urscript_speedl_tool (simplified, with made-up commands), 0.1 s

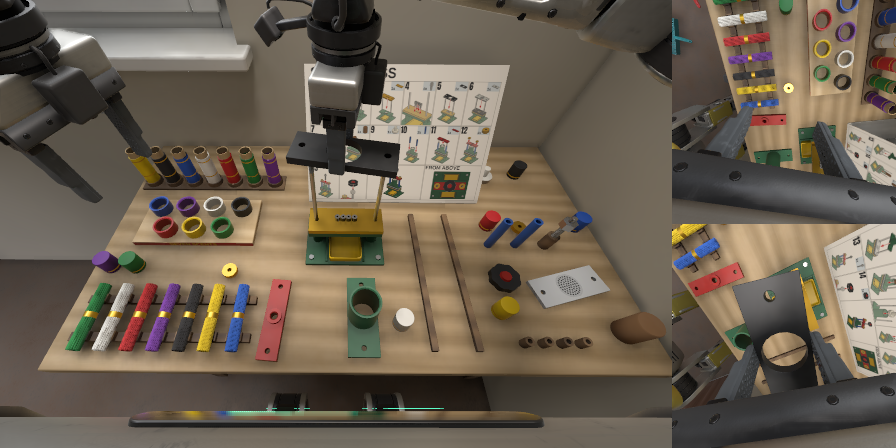R 8 248 299, 0 100 0, 20 0 98, 57. L -261 225 239, 0 100 0, 34 0 94, 69. Base. Head 0 55. Camera 536, 0 82 57, 100 0 0

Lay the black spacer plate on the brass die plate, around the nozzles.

right: speedl(in_tool([-0.009, 0.084, 0.065, -0.02, 0.01, -0.42]), a=5)
right: rq_move(163)
left: speedl(in_tool([0.000, 0.000, 0.000, 0.00, 0.00, 0.00]), a=5)
left: rq_move(94)
set_base([0.000, 0.000, 0.00])
set_head([0.00, 0.00])
